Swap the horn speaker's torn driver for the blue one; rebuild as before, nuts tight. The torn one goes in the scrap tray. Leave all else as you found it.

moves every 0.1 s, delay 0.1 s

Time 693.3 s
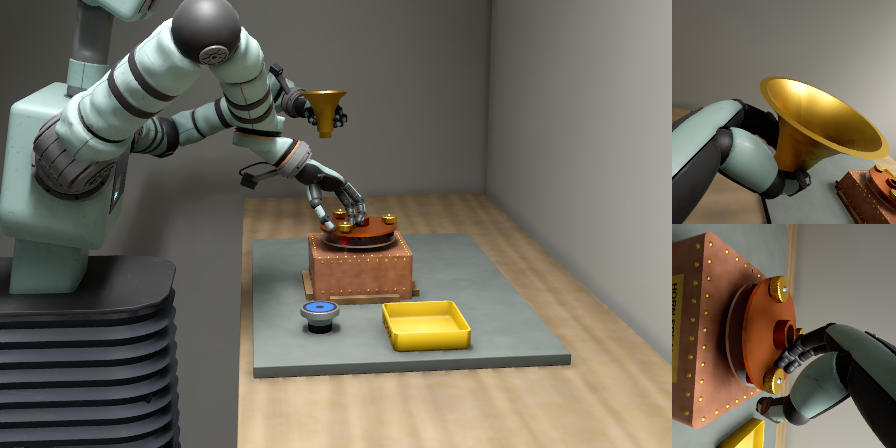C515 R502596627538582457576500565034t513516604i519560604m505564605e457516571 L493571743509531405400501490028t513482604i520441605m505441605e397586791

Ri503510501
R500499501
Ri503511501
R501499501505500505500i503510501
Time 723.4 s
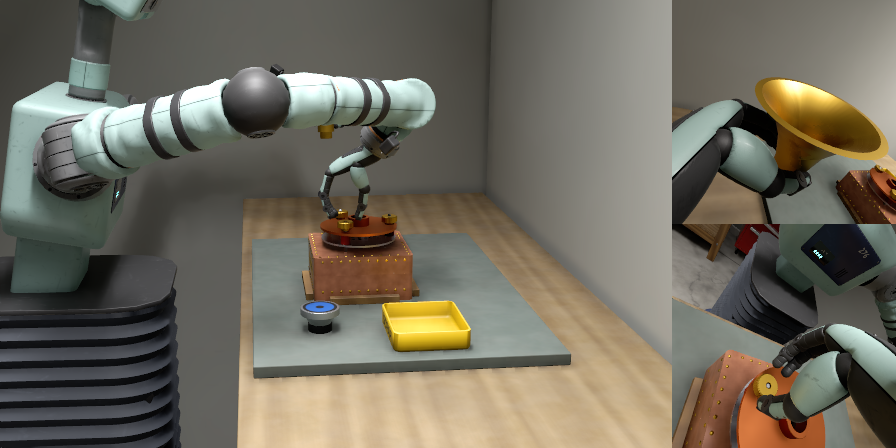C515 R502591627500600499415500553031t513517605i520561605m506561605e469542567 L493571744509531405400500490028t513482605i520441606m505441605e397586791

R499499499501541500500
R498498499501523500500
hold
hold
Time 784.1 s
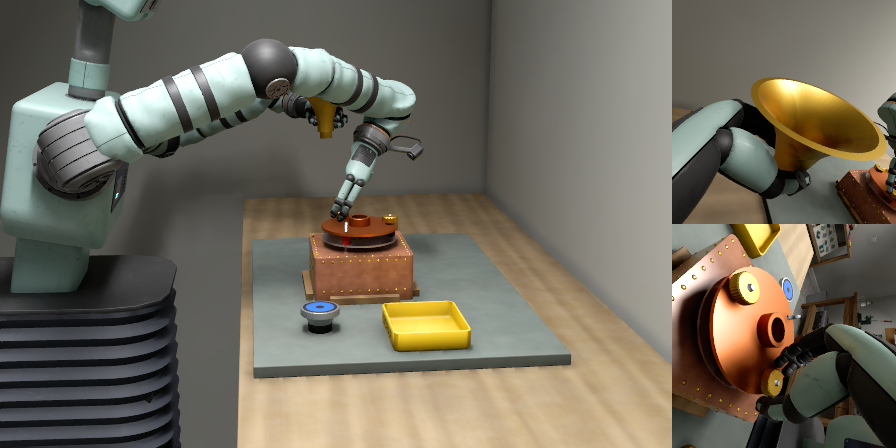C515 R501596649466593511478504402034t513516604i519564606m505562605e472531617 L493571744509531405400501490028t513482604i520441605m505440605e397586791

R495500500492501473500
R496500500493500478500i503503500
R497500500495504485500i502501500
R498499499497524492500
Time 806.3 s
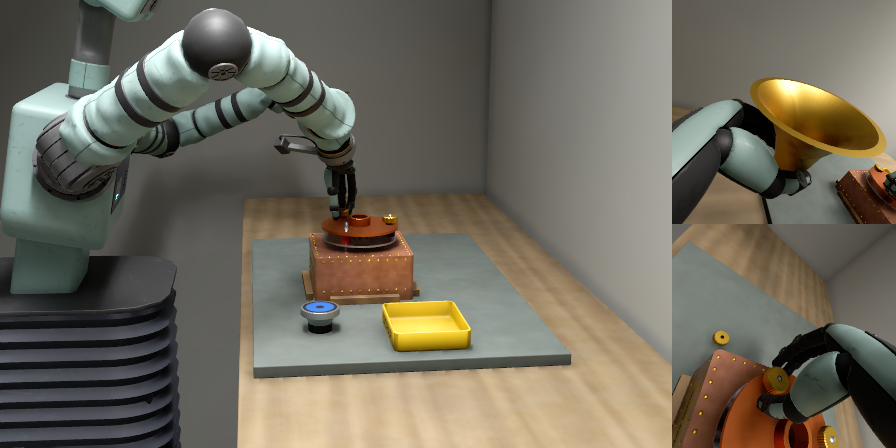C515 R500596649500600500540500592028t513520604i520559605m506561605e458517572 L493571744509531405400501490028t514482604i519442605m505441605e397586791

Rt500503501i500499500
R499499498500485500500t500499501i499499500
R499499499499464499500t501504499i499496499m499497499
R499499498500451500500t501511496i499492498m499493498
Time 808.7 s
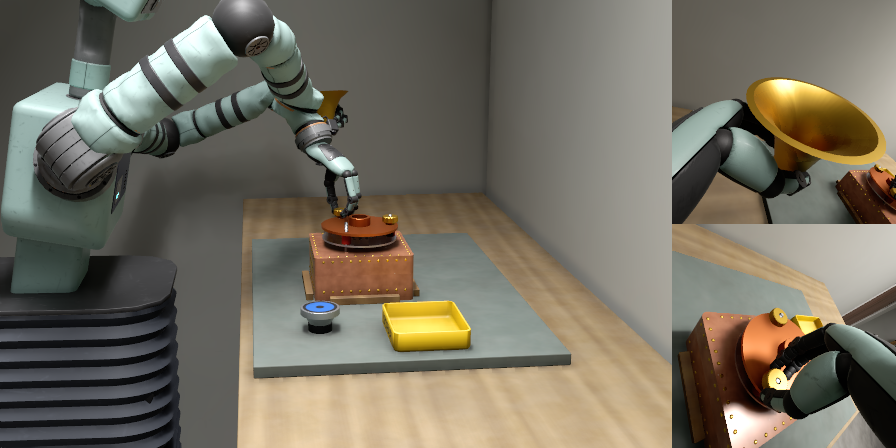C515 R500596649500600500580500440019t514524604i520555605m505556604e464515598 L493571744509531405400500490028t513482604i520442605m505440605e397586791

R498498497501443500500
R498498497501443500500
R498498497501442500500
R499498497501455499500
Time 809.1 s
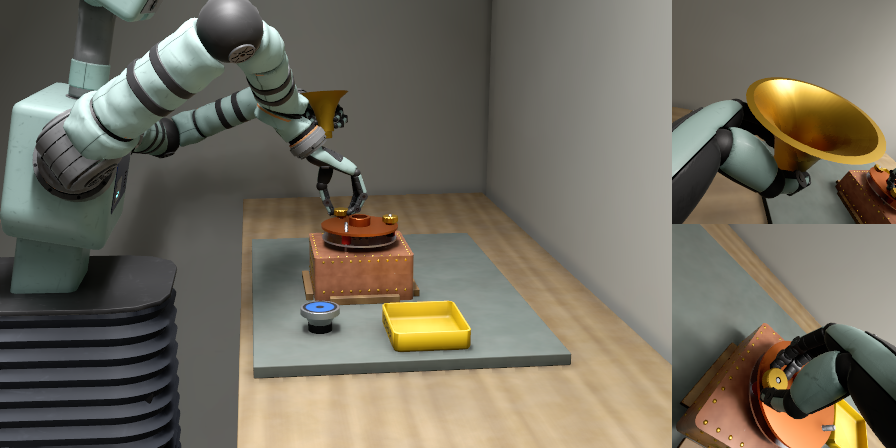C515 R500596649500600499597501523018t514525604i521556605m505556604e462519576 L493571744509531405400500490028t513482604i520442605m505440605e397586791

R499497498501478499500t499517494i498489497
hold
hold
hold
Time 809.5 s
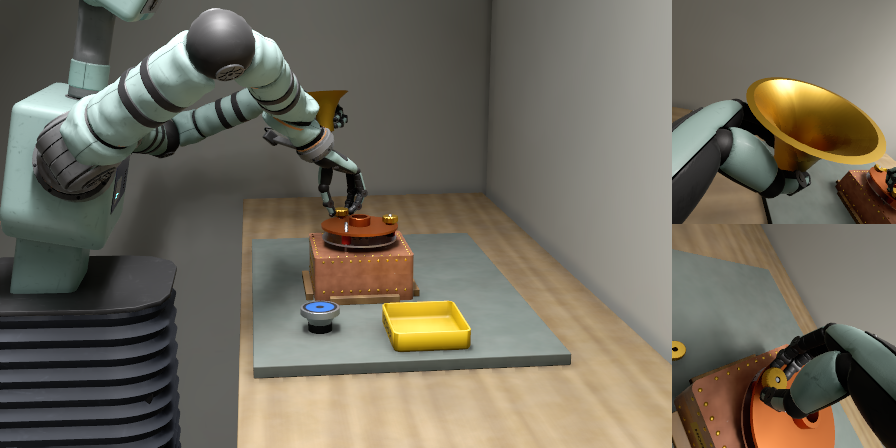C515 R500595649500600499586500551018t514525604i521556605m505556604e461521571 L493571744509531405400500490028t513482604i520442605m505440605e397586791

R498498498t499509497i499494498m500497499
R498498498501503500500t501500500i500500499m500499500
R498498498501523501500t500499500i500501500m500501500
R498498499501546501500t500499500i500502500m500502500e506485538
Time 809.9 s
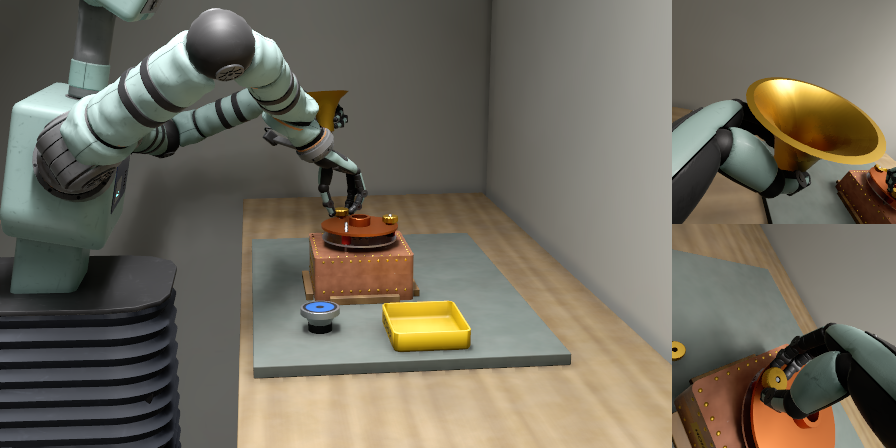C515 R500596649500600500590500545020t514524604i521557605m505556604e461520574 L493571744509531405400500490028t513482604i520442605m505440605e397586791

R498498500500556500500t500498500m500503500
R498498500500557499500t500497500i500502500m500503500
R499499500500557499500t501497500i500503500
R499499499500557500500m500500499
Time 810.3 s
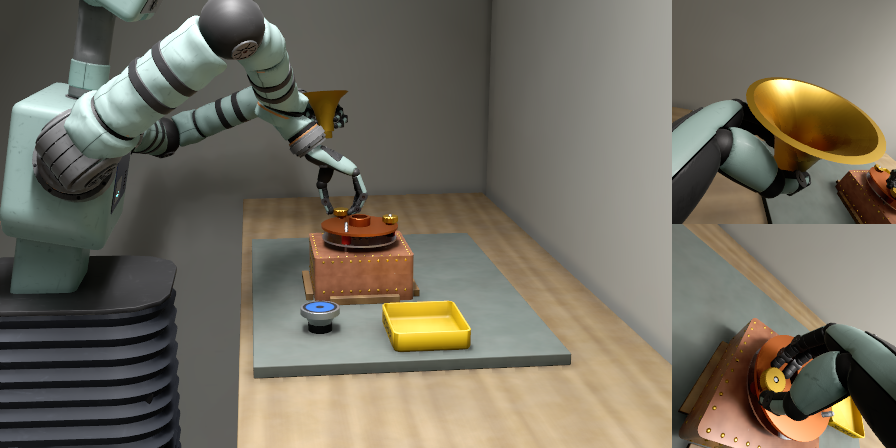C515 R500595649500600501593501464026t514521604i521559605m505559604e464515596 L493572744509531405400500490028t513482604i520442605m505440605e397586791

R499499498500557500500t500498500m500499500
R499499498499557500500i499501500m500500501
R498499499499557500500t499499500m500501501
R498499499500557500500
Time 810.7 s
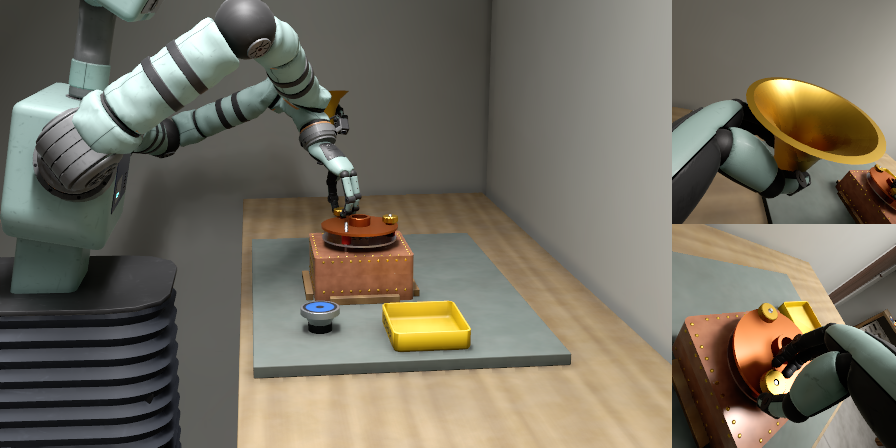C515 R501595649500600500532500405029t514519604i521561605m505560605e466519612 L493571744509531405400500490028t513482604i520442605m505440605e397586791

R499498499500556500500m500501500
R499499498500556500500t499499500
R499499498501556500500
R499499498501556500500
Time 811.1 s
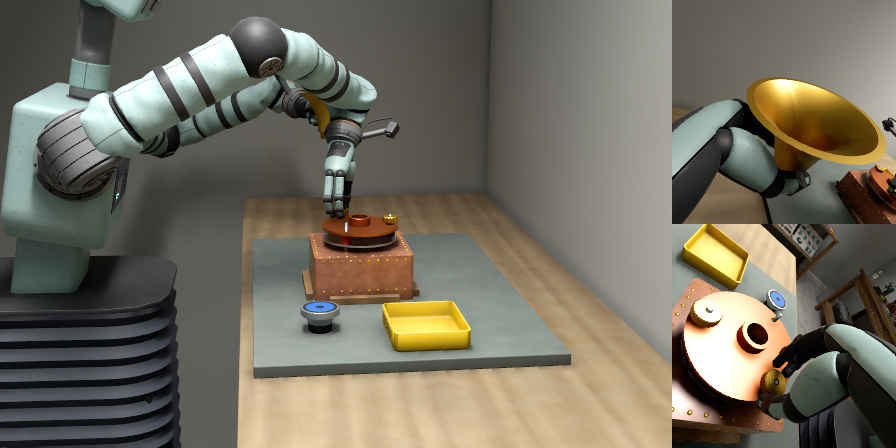C515 R500595649500600500447500415030t513518604i520562605m505561605e471528615 L493572744509531405400500490028t513482604i520442605m505440605e397586791

R499499498500556500500
R499499497500556500500
R499499497501556500500
R499499497501556500500
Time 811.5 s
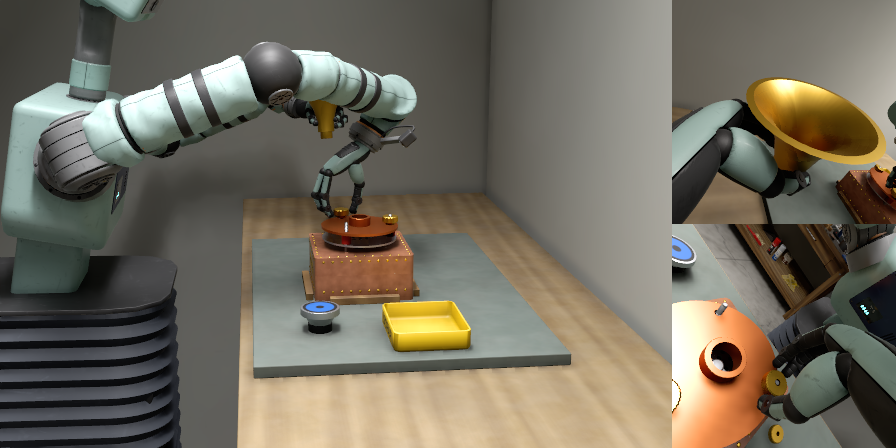C515 R501595649501600500401501485031t513518604i520562605m505561605e476536601 L493572744509531405400500490028t513482604i520442605m505440605e397586791

R498499498501556500500
R498499499501557500500
R498498499501557500500
R498498499501557499500e482493456 Le502499500
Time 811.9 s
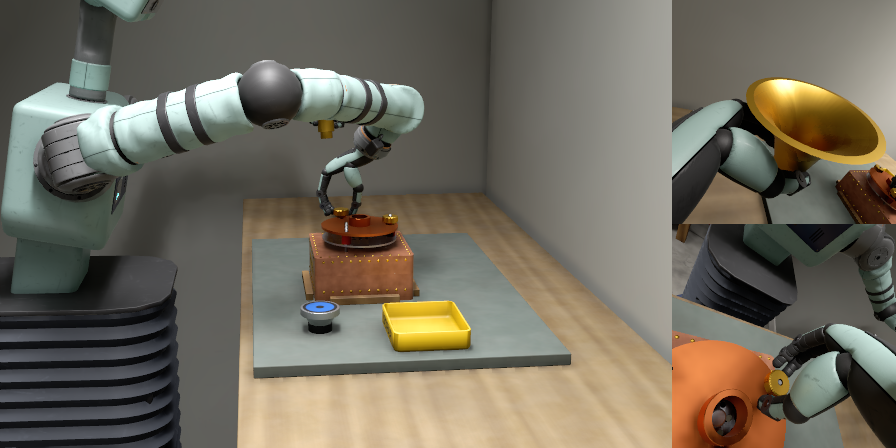C515 R501596649500600499425500566031t513518604i520562605m505561605e473539578 L493571744509531405400500490028t513482604i520442605m505440605e397586791

R498498499501557499500
R498498499501556499500
R498498499501553499500
R498498501501549499500i500499500e478453509
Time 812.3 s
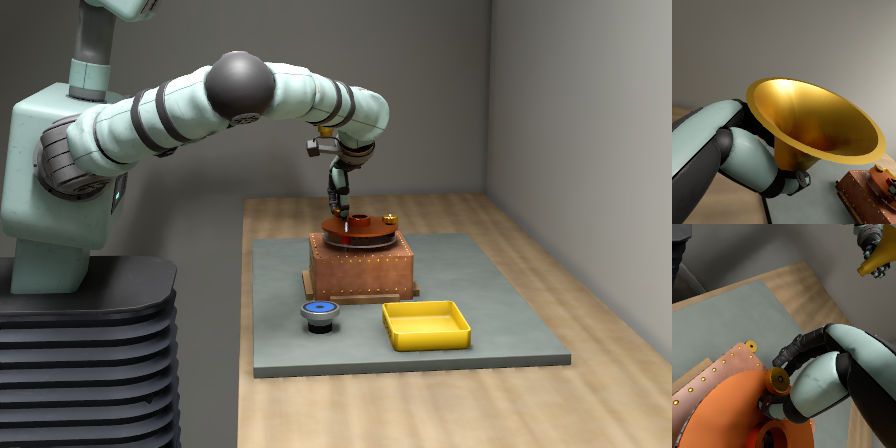C515 R501596648500600499502501600031t513518604i520562605m505561605e463529566 L493571744509531405400500490028t513482604i520442605m505440605e397586791

R498497501501534499500t500504501i500495500 Lt503487497i499507499
R498497499501514499500
R498499499501502500500t500504500i500494500m500501500
Rt500501500i500499500m500500501
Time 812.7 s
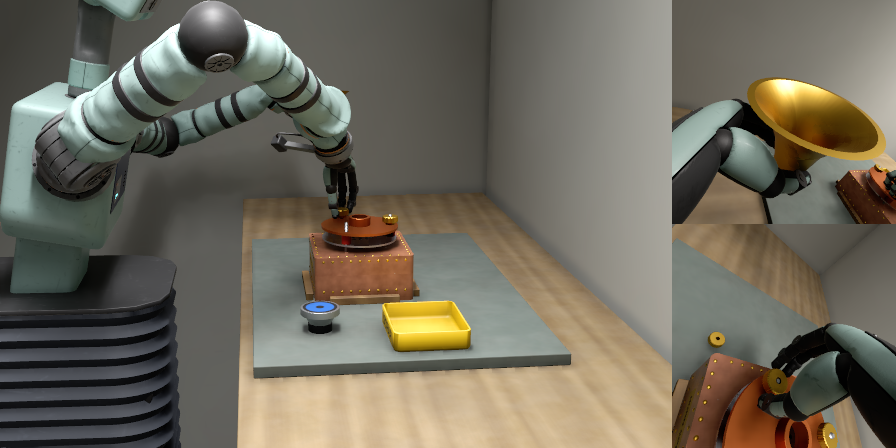C515 R500595649500600500541500591026t513521605i520558606m505561605e459518571 L493572744509531405400501490028t514481604i520441605m505440605e397586791

R499499498500486500500t500505499i499497499m500498500
R499499499499466500500t501512497i499494498m500494498
R499499498500452500500t502518494i498490497m500491497
R500498498501446500500i499490497
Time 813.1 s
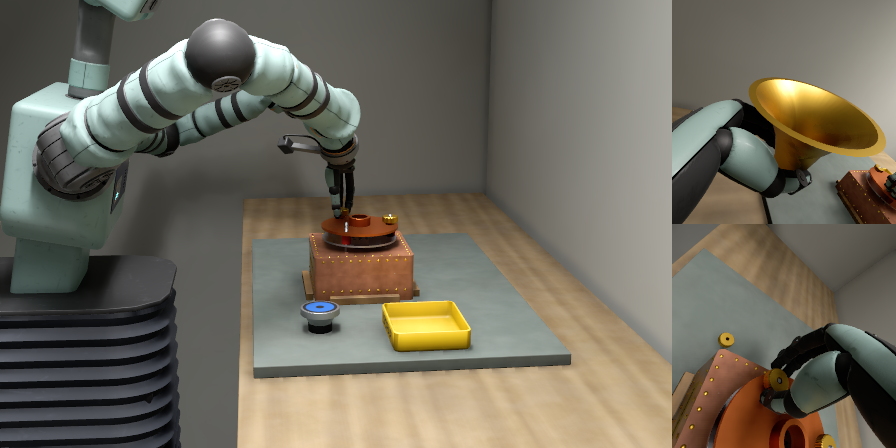C515 R500596649500600499508501600020t514525604i520557605m505558604e465531567 L493571744509531405400500490028t514481604i520441605m505440605e397586791

R499498499501443500500t501516495i499488497m500492498
R498498500500442500500t500515495
R498498500500442500500
R498498499500443500500t501516494i498490497e514502552
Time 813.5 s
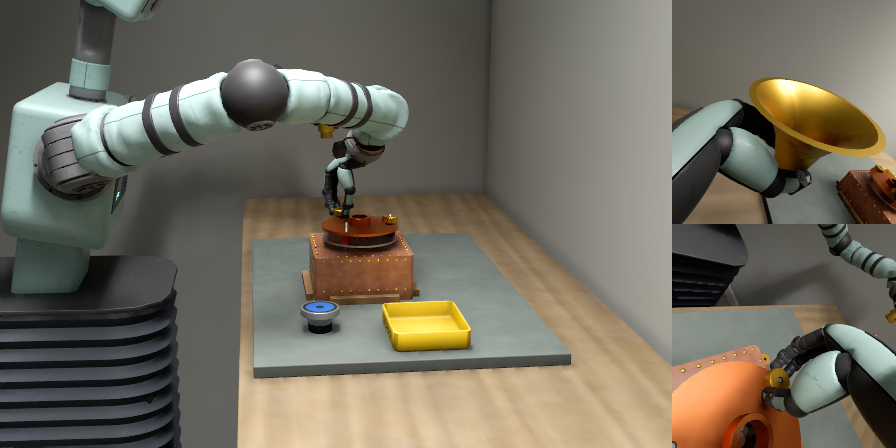C515 R501596649500600500429500570018t513526604i521555605m505558605e474539582 L493572744509531405400500490028t514481604i520441605m505440605e397586791

R498498499500443499500
R497499500500443499500 Lt500487497
R497498500499443499500
R497498499499443499500
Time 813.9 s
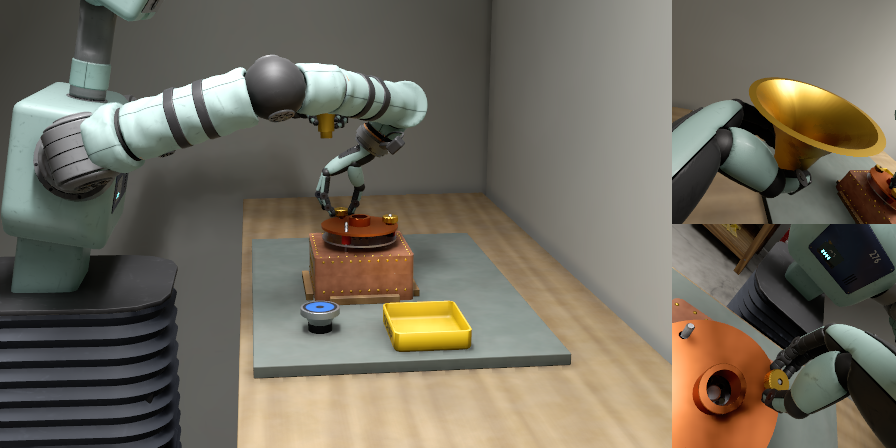C515 R501596649500600501400500492018t513524604i520554605m505556604e475536604 L493572744509531405400500490028t513481604i520441605m505440605e397586791

R497498499499443499500t502519494i499492498
R497498499499442499500
R497498498499442499500
R497498497499442499500
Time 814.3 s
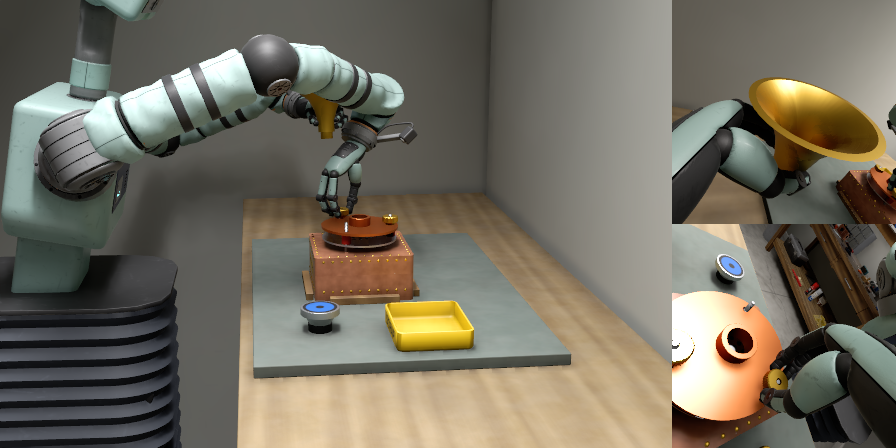C515 R501595650500600501442501419018t515524604i520555605m505556604e470527615 L493572744509531405400500490028t513481604i520441605m505440605e397586791

R497498497499442499500
R497498497500442499500
R498498497500443499500
R498498497500443499500t498519493i498491497m500496498
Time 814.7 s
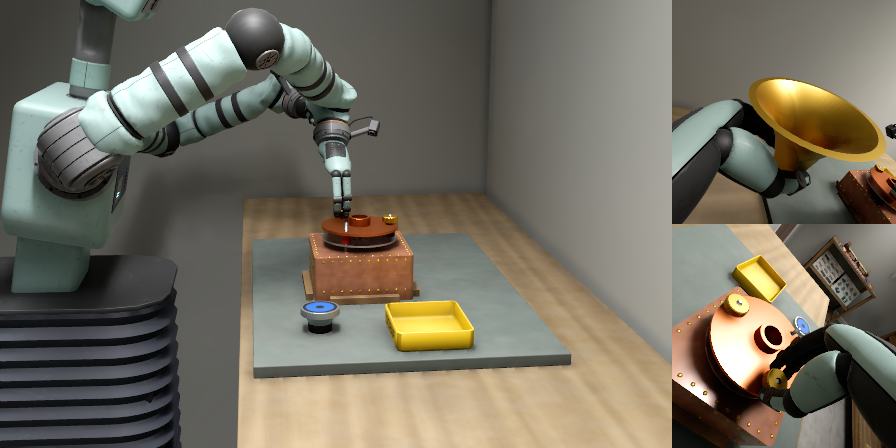C515 R500595650500600500525500403018t515524604i521555605m505556604e466518610 L493572744509531405400500490028t513481604i520441605m505440605e397586791

R498499497500442500500
R498499497500442500500
R498498497501443500500
R498498496501443500500
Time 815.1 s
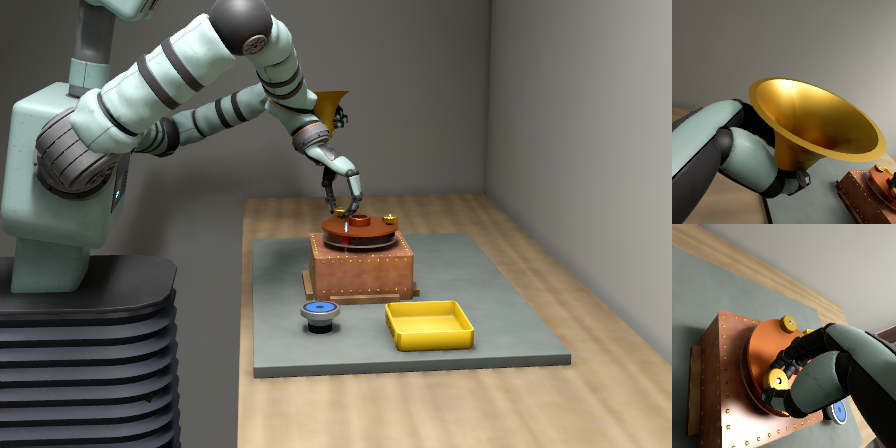C515 R500595650500600500590500457018t513525604i520555605m506557604e464515593 L493572744509531405400500490028t513481604i520441605m505440605e397586791

R498499496501442500500
R499499497501442500500t500517494m499494498
R499499497501453499500
R499498497501476499500
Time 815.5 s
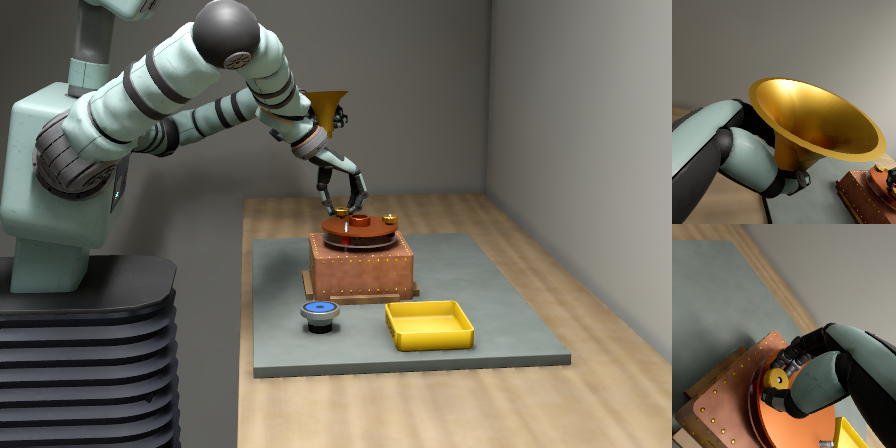C515 R500595649500600499592500540018t513526604i520556605m505557604e461520573 L493571744509531405400501490028t513481604i520441605m505440605e397586791

hold
hold
hold
R499496498
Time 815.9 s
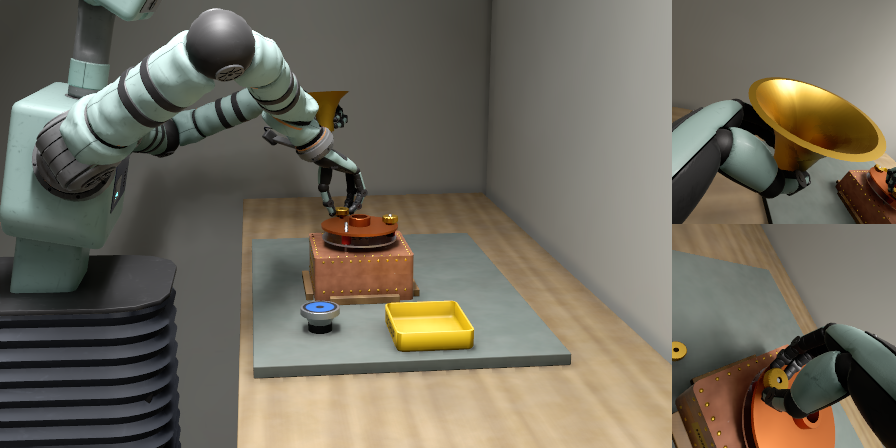C515 R500595649500600499586500551018t513526604i520556605m505557604e461521571 L493572744509531405400500490028t513481604i520441605m505440605e397586791

R499493498
R499491498
R499490498501500500500e496494500
R499489498
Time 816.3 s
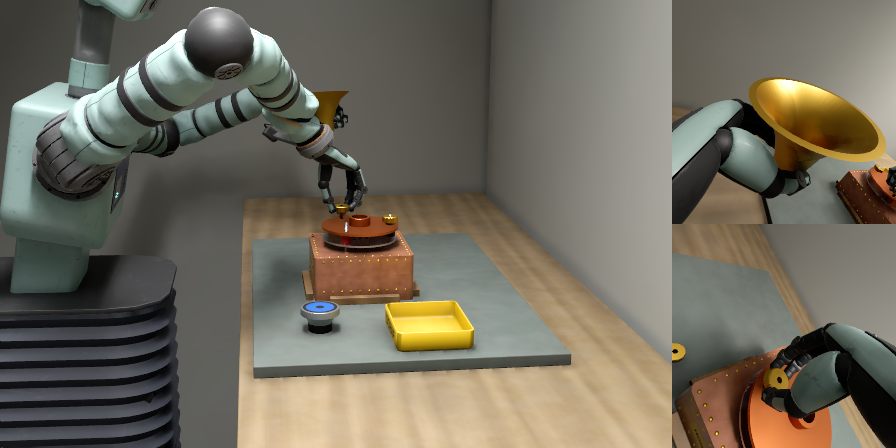C515 R500593649500600500586500551018t513526604i520556605m505557604e460519571 L493571744509531405400500490028t513481604i520441605m505440605e397586791

R499490498
R498494499t501510497i499492498m501496499
hold
Rt502510497
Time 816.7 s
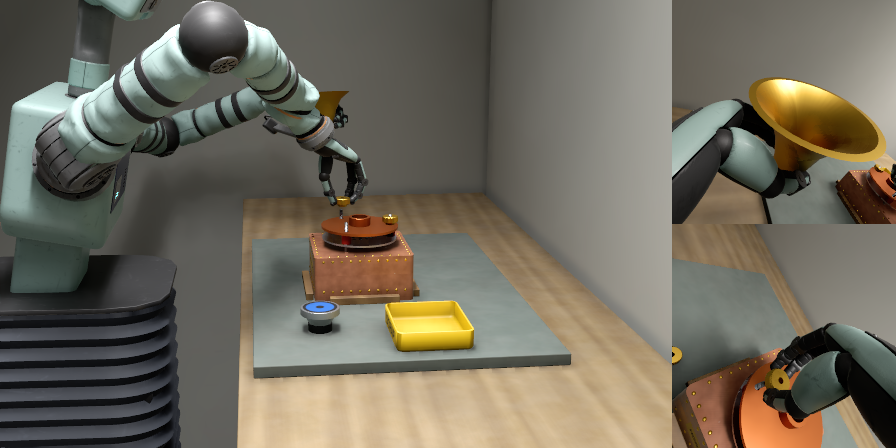C515 R500590649500600500586500551019t511526604i521555605m505558605e459518571 L493571744509531405400500490028t513481604i520441605m505440605e397586791

Ri498493498
hold
hold
R499498499
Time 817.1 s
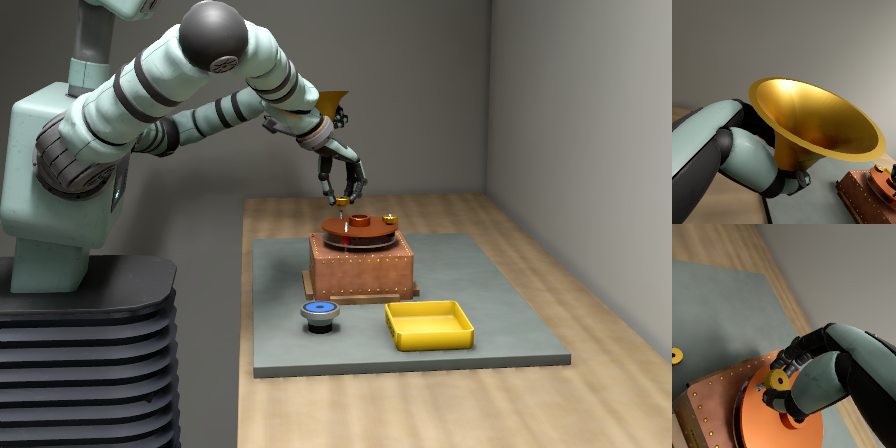C515 R500590649500600500586500551019t512525604i520555605m506558605e459518571 L493571744509531405400500490028t513481604i520441605m505440605e397586791

R500497499 Lt503487497
hold
Rt503511497
hold
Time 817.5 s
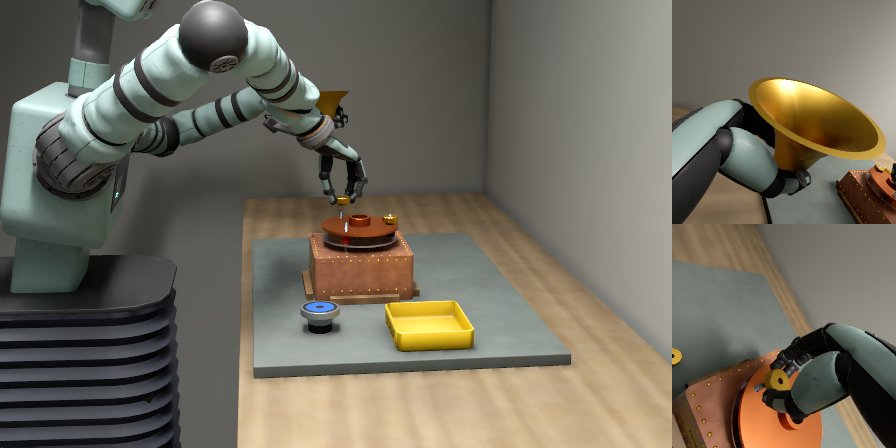C515 R500590649500600500586500551019t512525604i520555605m506558605e459518571 L493571744509531405400500490028t514481604i520441605m505440605e397586791

hold
R500497506500503500500
R501496514500507500500
R503498522500512500500
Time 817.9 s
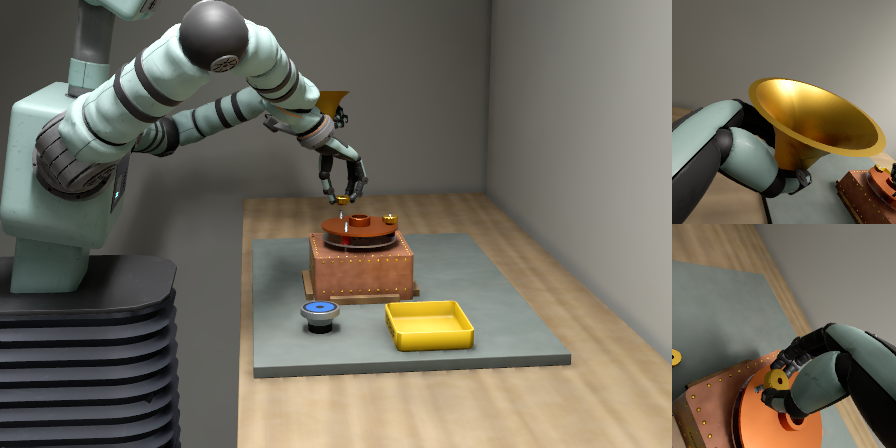C515 R501590651500600500588500548019t513525604i520555605m506558605e460517575 L493571744509531405400500490028t514481604i520441605m505440605e397586791

R504502529500516500500
R505513534500520500500t502512497i499492498m500495498 Lt500487497
R505524535500523499500t502514496i499491498m499494498
R504536528501525499500t502516495i498490497m499493498
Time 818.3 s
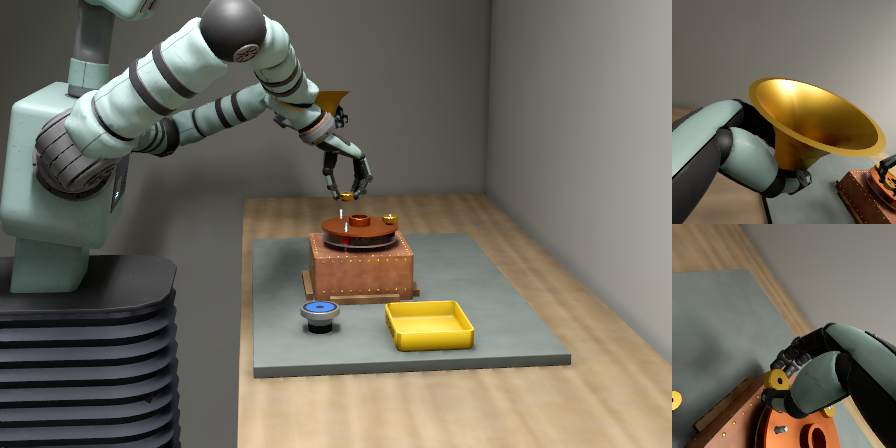C515 R503594665499600500597501523019t513525604i520555605m506557605e466518597 L493572744509531405400500490028t513481604i520441605m505440605e397586791

R503543519501526499500t502517494
R501542510500523500500
R500537504500520500500
R499528501501514499500
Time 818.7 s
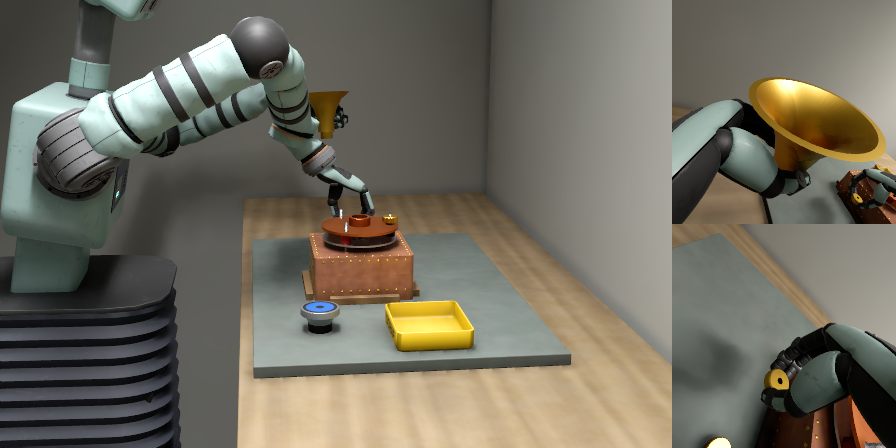C515 R504612673499600500599501486018t513526604i520555605m504557605e471528615 L493572744509531405400500490028t513481604i520441605m505440605e397585791

R498519499500508499500
R498510498500504500500t502513496i499491497m501495498
R499502499t501510497i499492497m501496498
hold
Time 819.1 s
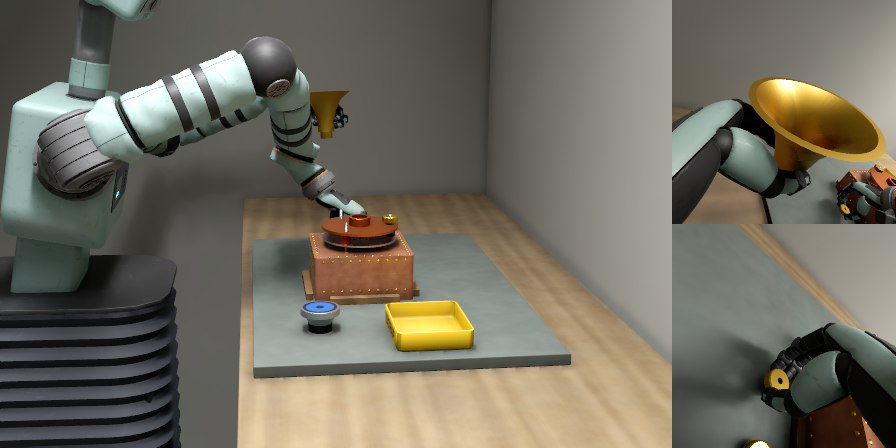C515 R504620673500600500597500475018t513525604i520556605m505557605e472532618 L493571744509531405400500490028t513481604i520441605m505440605e397585791

Ri499492498
R499499499i499493498
R499502499
R499506499
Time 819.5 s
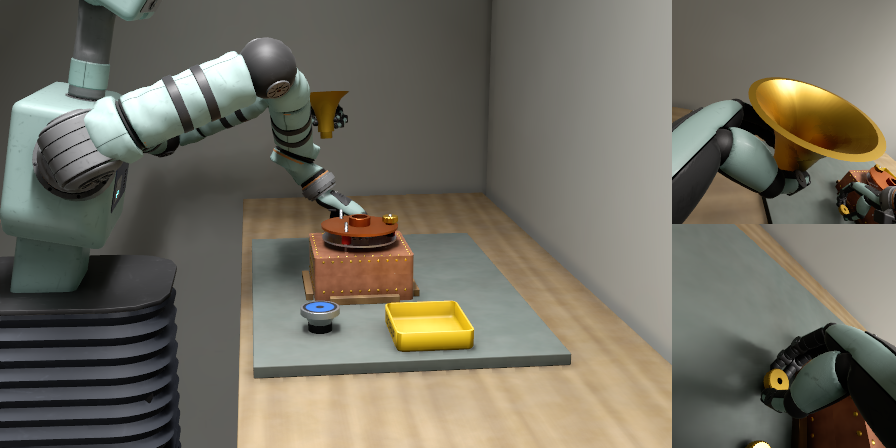C515 R504620673500600500597500475019t513525604i520555605m505557604e472533619 L493571744509531405400500490028t513481604i520441605m505440605e397586791

R499506499
R499504499t501509498i499494499m500497499
Rt500503500i500498500m500499500
R499499498500499499500t500499500i500501500m500501500
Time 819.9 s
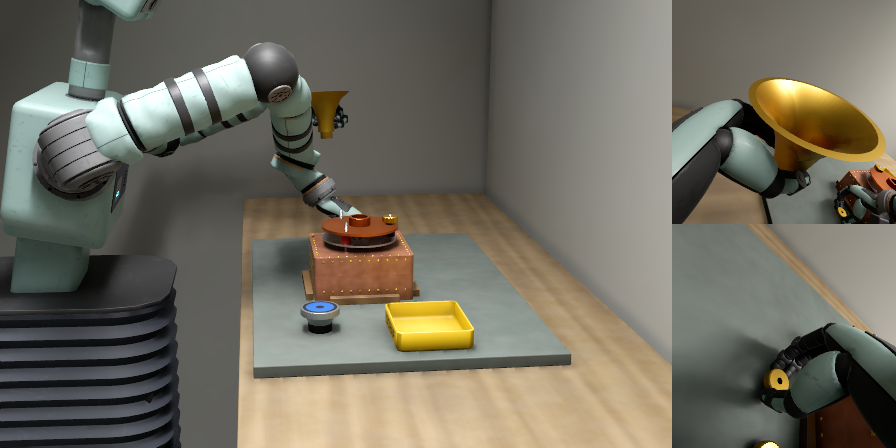C515 R504623673500600500597500475019t513524604i520555605m505557604e473535619 L493572744509531405400500490028t513481604i520441605m505440605e397586791

Rt500499500i500501500
R499499499500500500500t500498500i500502500m500502500
Rt500498500i500502500m500503500
Rt500494500i500505500m500506500
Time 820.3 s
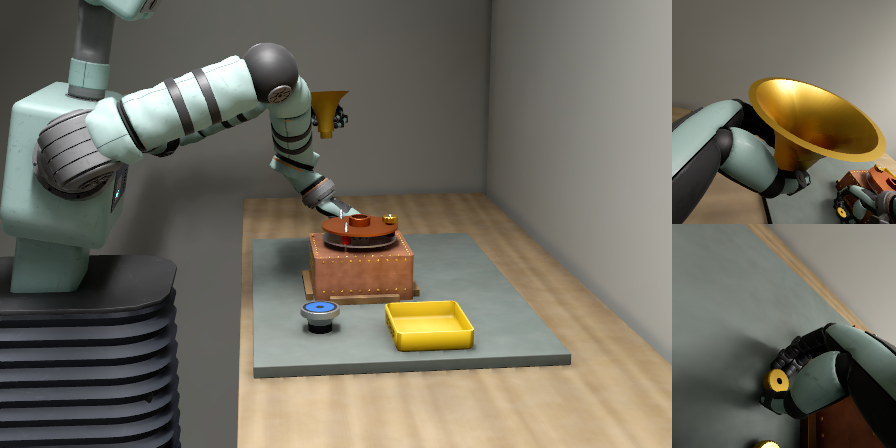C515 R504623673500600500597500476023t513522604i520557605m505559604e473535619 L493571744509531405400500490028t513481604i520441605m505440605e397586791

R499498499t500494500i500505500m500504500
Rm500502501
R499497499500501500500t500498500i500501500m500499501
R499490499500503500500
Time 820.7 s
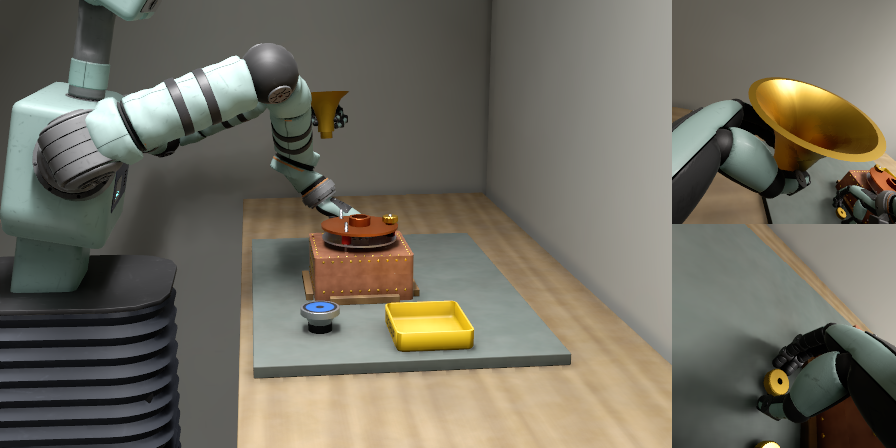C515 R504623673500600500597500475034t513517604i520562605m505563605e473534619 L493571744509531405400500490028t513481604i520441605m505440605e397586791

R499482499500507500500m500499500
R499478498500523500500
R499477498500540500500
R500476499500547500500 Lt503487497i498508498m501506499
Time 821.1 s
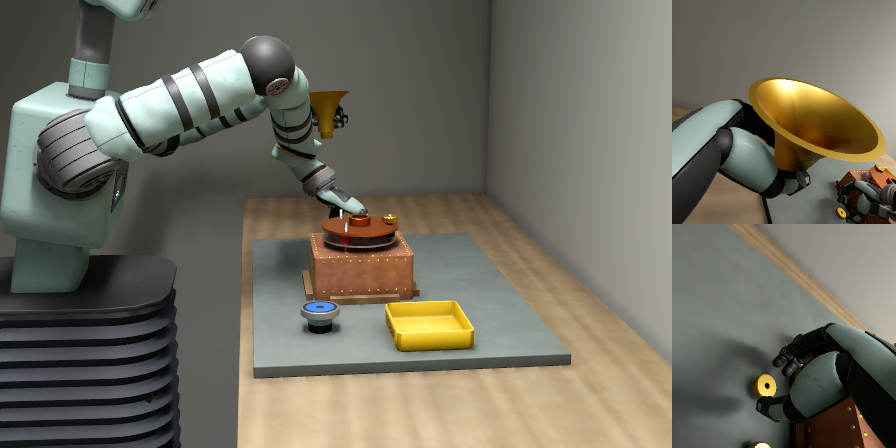C515 R504616673500600500587500451033t513516604i520562605m505562605e470531624 L493571744509531405400500490028t513481604i520441605m505440605e397586791

R500476499500548500500
R500477497500548500500
R500477495500548500500
R500477495500547500500e498516519
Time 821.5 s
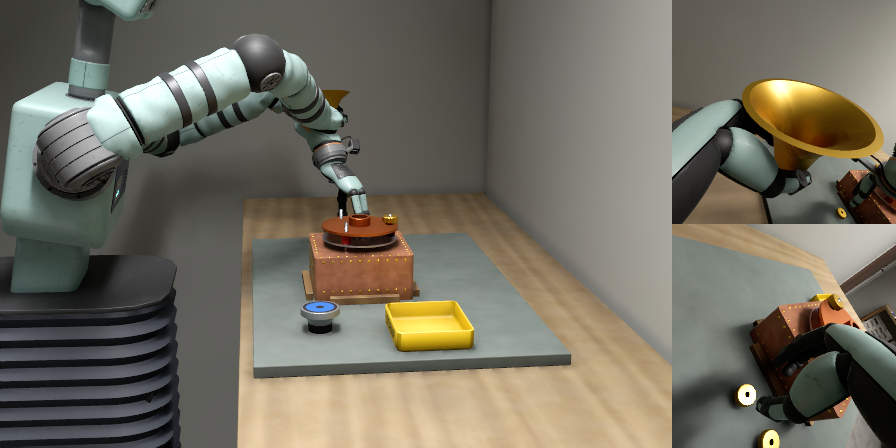C515 R505606672500600500532500405033t513516604i520562605m505562605e466533634 L493572744509531405400500490028t514482604i519441605m506441606e397585791

R501477494499547500500e501523514 Le502501500
R502478492499547500500e503526513
R502479490500547500500e503524509 Lt500487497i500508498m499505498
R501486491500536500500e501520508
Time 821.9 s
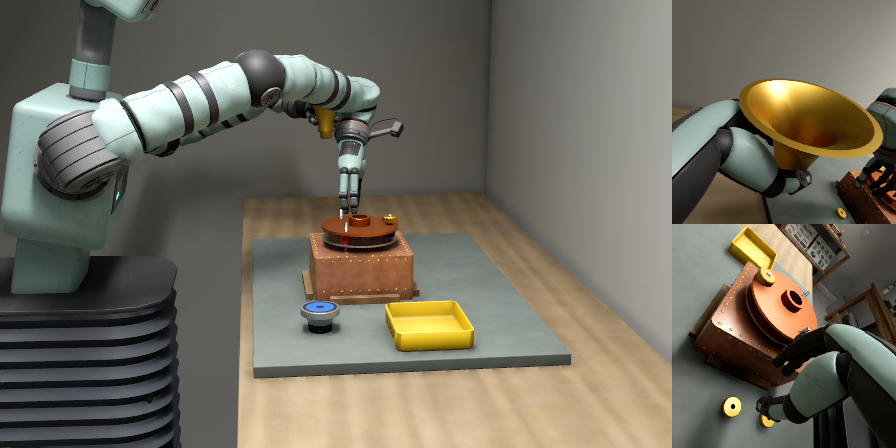C515 R506596670500600500460500408033t513516604i520562605m505562605e467542639 L493571744509531405400500490028t514481604i519441605m506441606e397585791

R500494494500516500500
hold
hold
hold
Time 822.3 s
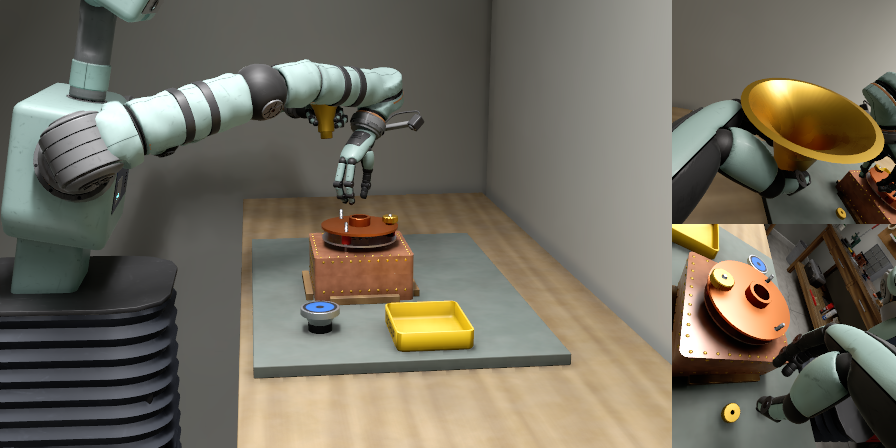C515 R507594669500600500440500420033t513516604i520562605m505562605e467544640 L493571744509531405400500490028t513481604i520442605m505440605e397586791

hold
hold
R499492492500500499500
R502485486500501499500
R506486476500502500500
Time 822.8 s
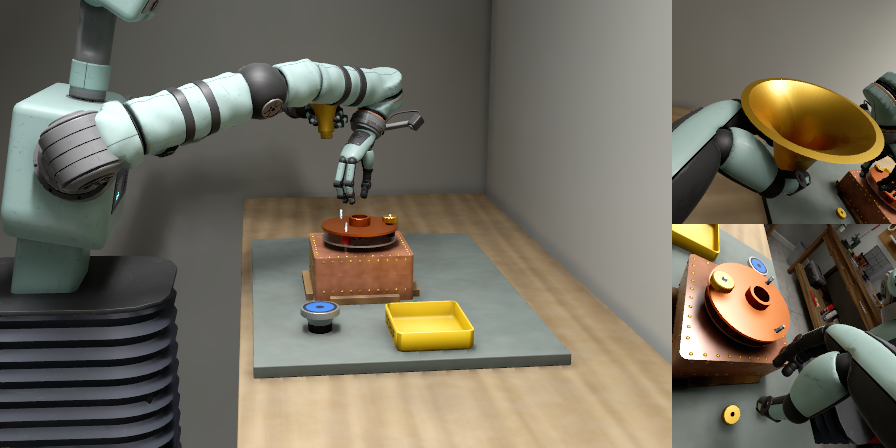C515 R508592667500600500440500420033t513516604i520562605m505562605e467541638 L493572744509531405400500490028t513481604i520442605m505440605e397586791

R510491468500504500500
R508497473500515500500
R503500483500526500500e499507509
R501500488500532499500e499507507
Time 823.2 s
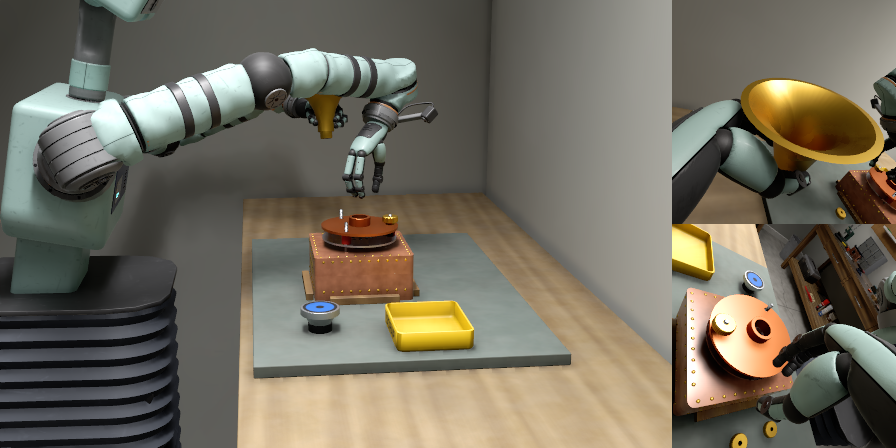C515 R512589657500600500427500432033t513516604i520562605m505562605e469540634 L493571744509531405400500490028t513481604i520442605m505440605e397585791

R501498490501538498500e507508490
R502500487501542500500e512511479
R503501485500542501500e512506469
R502502485500541501500e512497457
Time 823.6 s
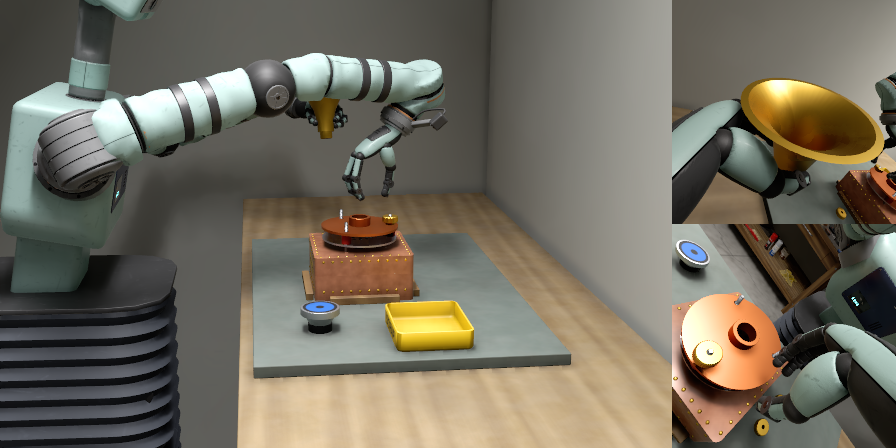C515 R515589653501600500401501484033t513516604i520562605m505562605e473542626 L493571744509531405400501490028t513481604i520442605m505440605e397585791

R502501486500543500500e509490449
R501499487501544499500e504486443
R500500487504543496500
R501501487508542491500
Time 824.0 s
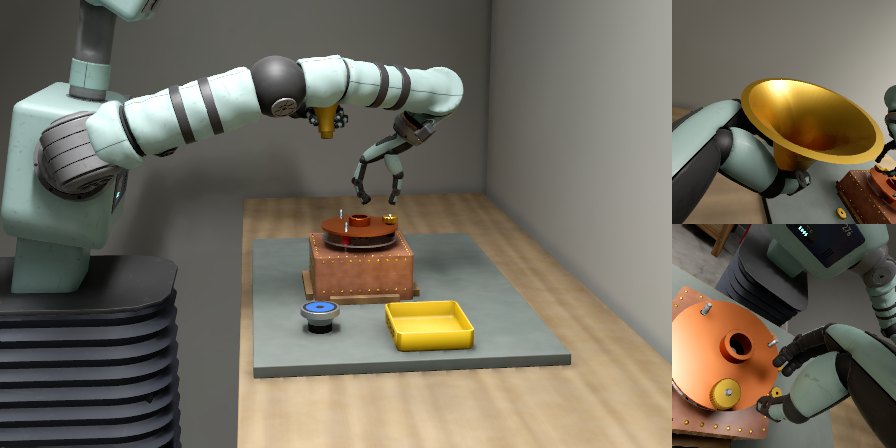C515 R517591647502600501411501546033t513516604i520562605m505562605e475535600 L493572744509531405400500490028t513481604i520442605m505440605e397585791

R500501488510540485500
R499501489511538480500
R498501490508537477500
R498502491505536476500e469467477
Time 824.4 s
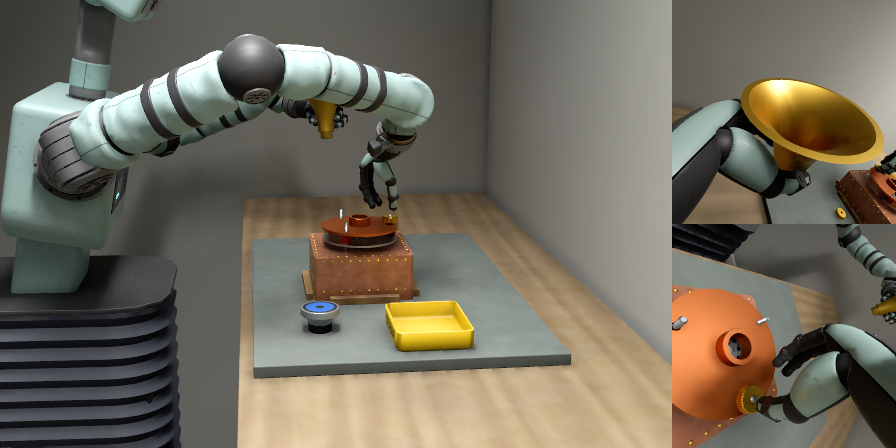C515 R519592643529595507455508589033t513516604i520562605m505562605e465526572 L493571744509531405400501490028t513481604i520442605m505440605e397586791

R498504494501535475500
R499502495499528480500
R499497496499514489500
hold
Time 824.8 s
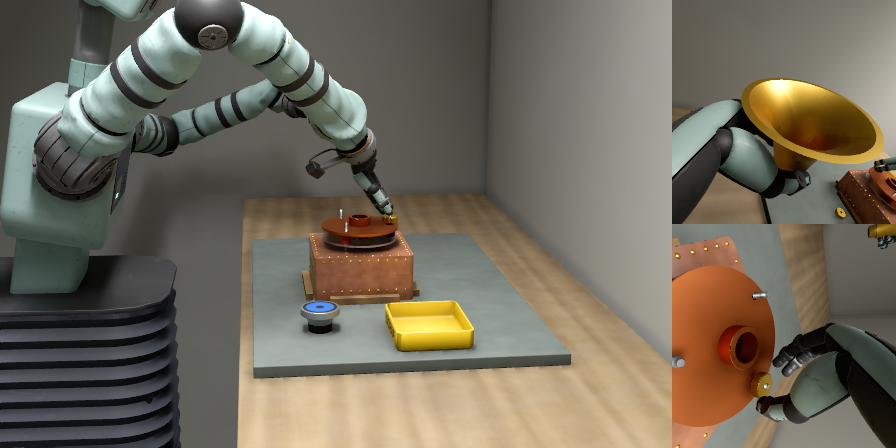C515 R519592641556582490502511599033t513516604i520562605m505562605e454506583 L493571744509531405400501490028t513481604i520442605m505440605e397586791

hold
hold
hold
hold
